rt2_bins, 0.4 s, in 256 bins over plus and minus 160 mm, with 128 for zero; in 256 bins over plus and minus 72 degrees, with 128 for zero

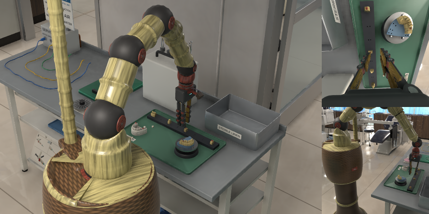R 568 383 92, -1 -1 -100, -93 -35 2, 32. Base. Camera -417 -1182 1355, 41 74 -54, 88 -48 0

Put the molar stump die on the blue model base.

0 138 140 112 128 128 127 193 128 128 128
